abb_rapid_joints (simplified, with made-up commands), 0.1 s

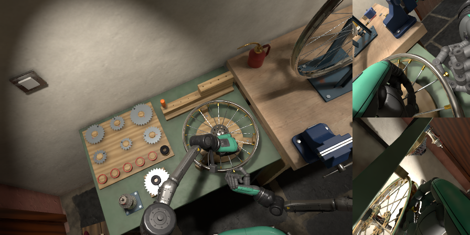R joints 56 28 -108 93 -81 -47 45, 474 81 79, 97 19 12, -19 98 0, 0, tips 18 37 106, 20 53 108, 6 45 64, -10 42 57, -22 41 52. L joints 92 33 -113 71 -42 47 111, 532 86 81, -3 -3 -100, -10 99 -3, 0, tips 18 -38 106, 19 -51 108, 6 -44 65, -10 -43 57, -21 -41 52. Torso joints 331. Base. Camera 250 218 1181, 40 5 -91, -12 -99 -11
T_ROB_R: MoveAbsJ [56.3,27.6,-107.9,93.1,-80.7,-46.6,45.0], v10, fine, tool0;
T_ROB_R: g_MoveTo 0.0;
T_ROB_R: Set_thumb [18.2,36.6,105.7];
T_ROB_R: Set_index [19.6,53.4,108.0];
T_ROB_R: Set_middle [6.3,44.8,64.4];
T_ROB_R: Set_ring [-10.5,42.0,57.2];
T_ROB_R: Set_little [-21.8,41.4,52.3];
T_ROB_L: MoveAbsJ [91.6,33.0,-113.4,71.5,-42.5,47.3,110.7], v10, fine, tool0;
T_ROB_L: g_MoveTo 0.0;
T_ROB_L: Set_thumb [17.6,-38.0,106.2];
T_ROB_L: Set_index [19.2,-51.1,108.0];
T_ROB_L: Set_middle [6.4,-44.3,64.6];
T_ROB_L: Set_ring [-9.8,-42.7,57.1];
T_ROB_L: Set_little [-21.2,-40.9,52.1];
Set_torso [330.9];
Set_base [0.0,0.0,0.0];

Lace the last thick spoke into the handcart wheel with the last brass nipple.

T_ROB_R: MoveAbsJ [56.4,27.6,-107.9,92.9,-80.9,-46.5,45.2], v20, fine, tool0;
T_ROB_R: Set_thumb [18.3,35.8,105.7];
T_ROB_R: Set_index [19.6,54.2,107.8];
T_ROB_R: Set_middle [6.2,44.8,64.5];
T_ROB_R: Set_ring [-10.7,42.1,57.0];
T_ROB_R: Set_little [-20.9,40.5,53.0];
T_ROB_L: MoveAbsJ [91.6,33.1,-113.4,71.7,-42.5,47.2,110.7], v10, fine, tool0;
T_ROB_L: Set_thumb [17.6,-42.0,104.9];
T_ROB_L: Set_index [20.0,-47.2,105.5];
T_ROB_L: Set_middle [6.3,-44.4,64.7];
T_ROB_L: Set_ring [-9.9,-43.0,56.9];
T_ROB_L: Set_little [-20.8,-40.9,52.1];
Set_base [0.1,0.0,0.0];
